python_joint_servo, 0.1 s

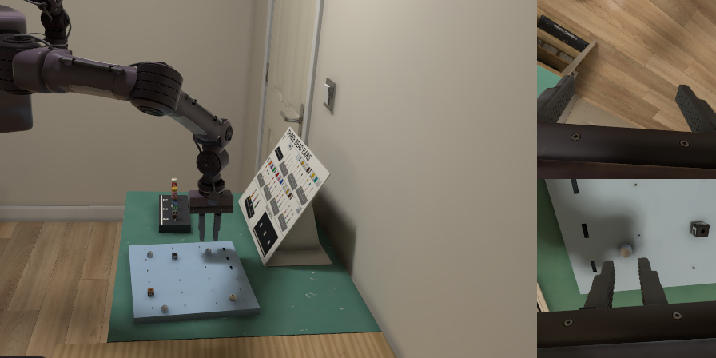R joints 90 53 -121 86 -59 2 58, 485 -342 70, 0 0 -100, -92 40 0, 25. L joints 3 121 0 127 -72 26 131, 350 373 320, 0 0 -100, 0 100 0, 110. Torso joints 810. Base. Camera -267 -1477 764, 59 72 -36, 79 -61 8
right.servo_j([1.574, 0.926, -2.112, 1.506, -1.034, 0.034, 1.005])
right.gripper.move(0.025)
left.servo_j([0.052, 2.117, -0.005, 2.221, -1.257, 0.458, 2.279])
left.gripper.move(0.110)
torso.move(0.810)
base.move(0.000, 0.000, 0.000)

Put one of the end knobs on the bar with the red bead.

right.servo_j([1.543, 0.921, -2.118, 1.474, -1.003, 0.031, 0.984])
